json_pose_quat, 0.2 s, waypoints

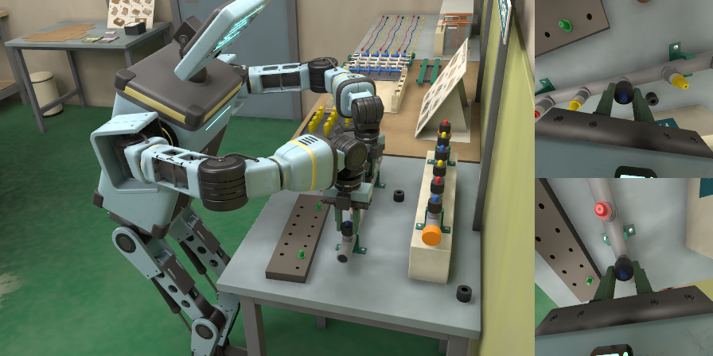R 562 -172 105, 0 -1 -100, 100 -7 0, 30. L 564 84 103, 0 0 -100, 47 88 0, 30. Base. Camera 773 -1207 855, -32 81 -49, 94 33 -8
{"right": {"position": [0.562, -0.172, 0.105], "rotation": [0.003, 0.731, 0.682, 0.000], "gripper": 0.030}, "left": {"position": [0.564, 0.084, 0.103], "rotation": [0.000, -0.242, -0.970, 0.000], "gripper": 0.030}, "base": [0.000, 0.000, 0.000]}

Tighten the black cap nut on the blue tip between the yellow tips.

{"right": {"position": [0.562, -0.171, 0.105], "rotation": [0.003, 0.824, 0.567, 0.006], "gripper": 0.023}, "left": {"rotation": [0.000, -0.383, -0.924, -0.001], "gripper": 0.023}}
